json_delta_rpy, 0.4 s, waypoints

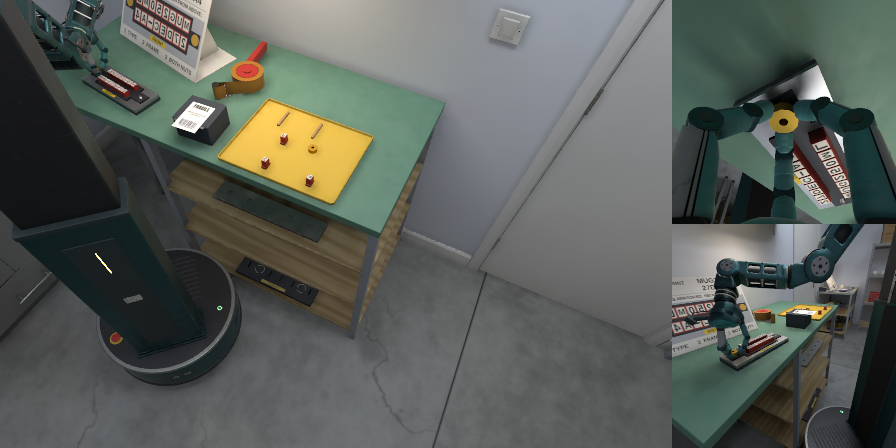R 550 -29 942, -1 0 -100, -39 -92 1, 22, tips 0 -19 151, 16 9 151, -17 10 152. Base. Camera -836 -336 1836, 52 -22 -82, -33 -94 5

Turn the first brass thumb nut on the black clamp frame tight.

{"arm": {"position": {"x": -0.3, "y": -0.1, "z": 1.0}, "rotation": {"roll": -0.3, "pitch": -0.5, "yaw": -51.9}, "grip": 0.05, "thumb": {"thumb_x": 0.0, "thumb_y": 11.7, "thumb_z": -5.8}, "index": {"index_x": -15.8, "index_y": -8.9, "index_z": -9.0}, "middle": {"middle_x": 17.9, "middle_y": -10.9, "middle_z": -10.9}}, "base": {"forward": 0.1, "left": 0.0, "turn_left": 0.0}}
